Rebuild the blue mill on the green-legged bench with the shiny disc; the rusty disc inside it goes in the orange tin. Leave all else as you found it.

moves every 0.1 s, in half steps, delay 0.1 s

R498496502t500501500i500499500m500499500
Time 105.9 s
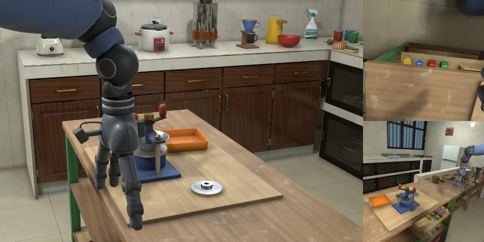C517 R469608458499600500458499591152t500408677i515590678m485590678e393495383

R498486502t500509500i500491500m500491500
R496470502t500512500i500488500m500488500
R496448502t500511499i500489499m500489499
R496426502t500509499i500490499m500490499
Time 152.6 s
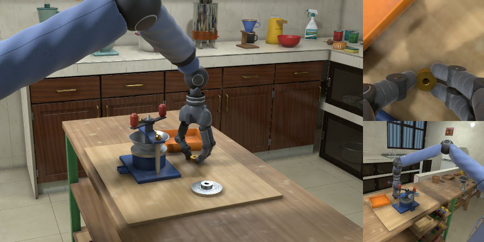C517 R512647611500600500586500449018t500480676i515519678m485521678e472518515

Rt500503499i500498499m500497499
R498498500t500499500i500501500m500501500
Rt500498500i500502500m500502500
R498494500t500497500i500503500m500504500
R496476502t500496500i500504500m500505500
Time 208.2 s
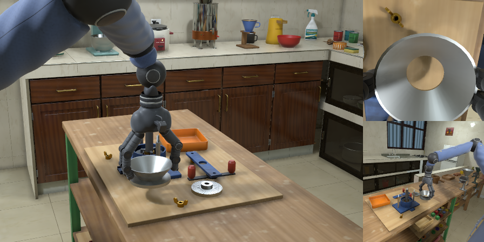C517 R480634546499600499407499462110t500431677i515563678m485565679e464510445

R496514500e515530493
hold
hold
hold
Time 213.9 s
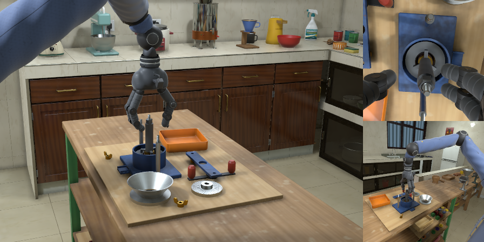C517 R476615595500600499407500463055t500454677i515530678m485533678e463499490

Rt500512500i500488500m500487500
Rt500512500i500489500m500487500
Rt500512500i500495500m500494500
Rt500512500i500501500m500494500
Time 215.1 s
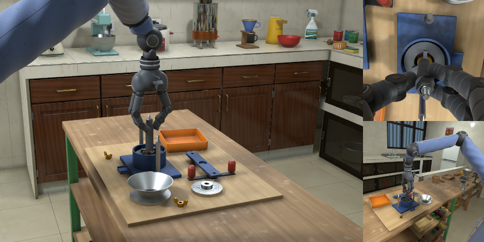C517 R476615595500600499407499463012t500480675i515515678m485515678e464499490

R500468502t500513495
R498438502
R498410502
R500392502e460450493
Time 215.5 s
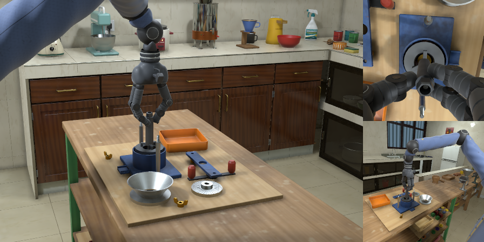C517 R476608595500600499407499463012t500480675i515515678m485515678e462497489

R500386502e450442498
R498384502e433426505
R498390502e433430509
R504408506e455458513
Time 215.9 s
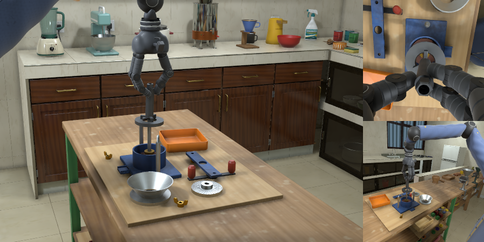C517 R476582595500600499407500463012t500480675i515514678m485515678e447480488

R517440511e477482520
R541482519e498500534
R560512528e513516547
R572534535e524530556
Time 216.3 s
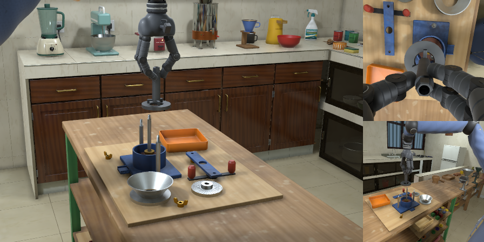C517 R485577599499600499407499463012t500480675i515514678m485515678e445479495

R576546537e532538558
R576556535e536544559
R574560535
R574562535
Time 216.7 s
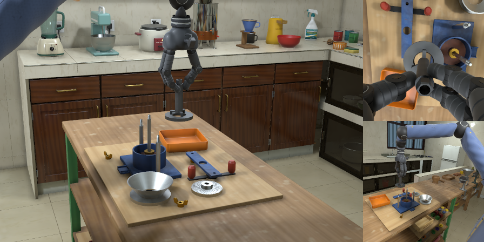C517 R501588606499600499407498463012t500480675i515514677m485514678e450485505

R572564535
R570566533
R568568531
R566568531
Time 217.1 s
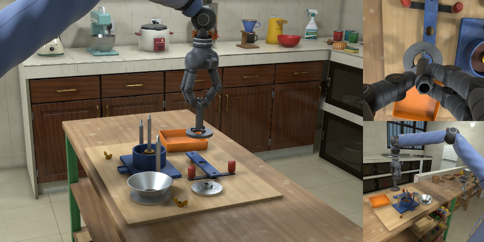C517 R517604614499600499407498463012t500479675i515513677m485514678e457497518

R562566530t500514494i500489496
R546556525
R529542516
R512518507
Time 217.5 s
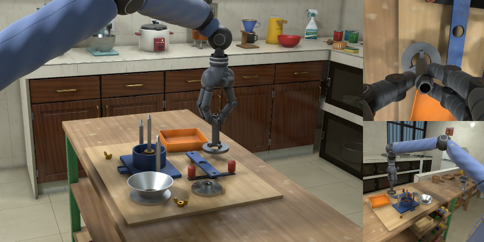C517 R531619620499600499407498463012t500479675i515513677m485514678e463512531

hold
hold
hold
R491504509488500497500
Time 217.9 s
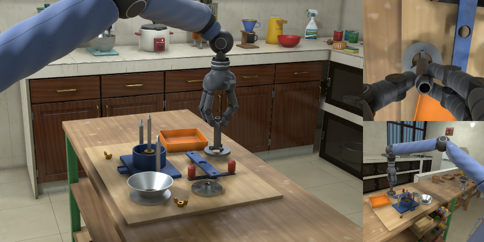C517 R531620620500600499407499463012t500479675i515513677m485514678e463513531

R487514515480500497500
R489516517484500497500
R494512506
R496504496
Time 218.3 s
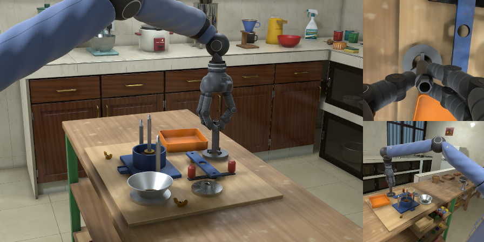C517 R530624622501599489407497463012t500479675i515513678m485514678e459515543

R496498496
hold
hold
R496500502t500508497i500495498m500493498
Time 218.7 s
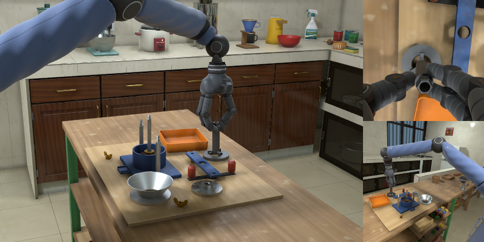C517 R530624622501599490407497463012t500479675i515513678m485514677e460516543

Rt500500501i500500501m500499500
Rt500499500i500502500m500502500
R496494502t500498500i500503500m500503500
R494476504t500497499i500504499m500504500
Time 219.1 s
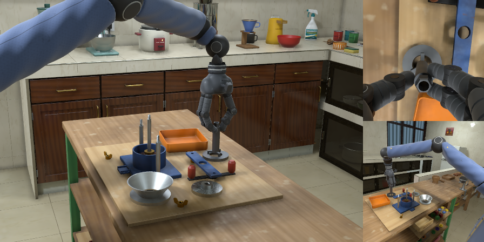C517 R530624622501599489407497463017t500476676i515516678m485516678e460516543

R494454502t500492499i500512499m500511500
R494432498502502500500t500481500i500521499m500519500
R488422493506506500500t500476501i500527500m500525500
R467430482510512499500t500473501i500528500m500528500
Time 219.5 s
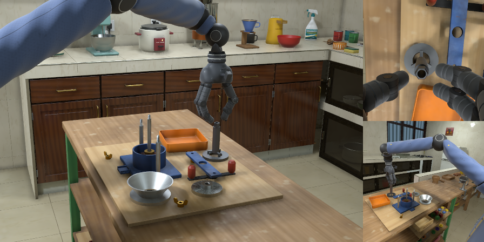C517 R529612622501600492406498465051t500460676i515534678m485533678e457509540

R444442470516518499500t500474500i500527500m500529500
R428456463518518501500t500473500i500527500m500529500e519458369
R421468460518518501500t500473500i500525500m500528500e517468369
R414476462518520501500t500481500i500520500m500521500e523490365
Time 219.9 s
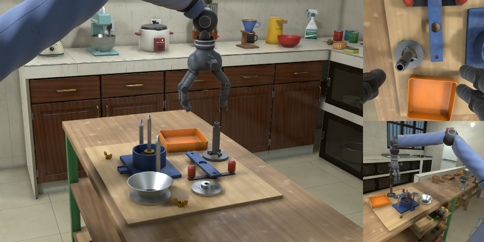C517 R517602615502600502403503476110t500431677i515563678m485563679e459500519

R411480460520520503500t500492500i500514500m500513500e526504359
R407486455522520506500t500498500e524516359
R403490453522520506500e520524363
R403494453522520506500e515530371
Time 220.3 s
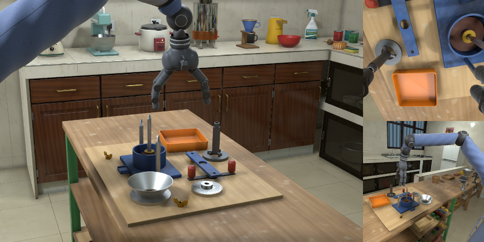C517 R495598604503598519400505494141t500418677i515581678m485581679e464499480

R403494453522520508500e513536379
R415498460518516507500e509536398
R434500469514512507500e505530424
R459502485508508507500
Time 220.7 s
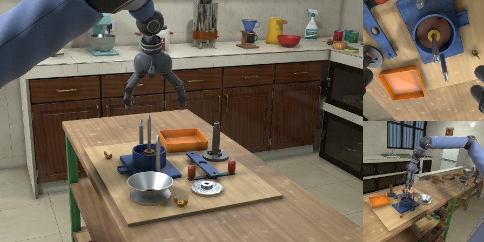C517 R477598595504595532400502507141t500417677i515581678m485581679e465505458

R480500495
R494500500502500502500
hold
hold
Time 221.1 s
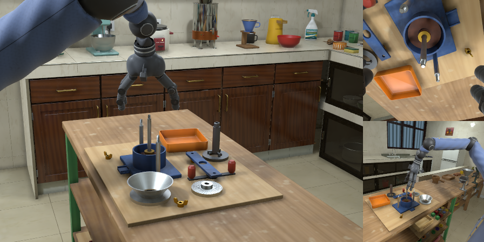C517 R475598594503594534400500509141t500417677i515581678m485581679e465506455

R496496502
hold
hold
R496518500t500506500i500495500m500496500
